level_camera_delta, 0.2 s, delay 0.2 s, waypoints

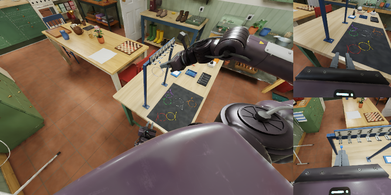R 88 336 438, -62 64 45, 59 0 81, 1. L 28 707 251, 26 48 84, 95 0 -30, 20. Base. Camera 793, 0 82 57, 100 0 0

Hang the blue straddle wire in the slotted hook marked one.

R497499501500500500503 L500499499500500500500 B500500500
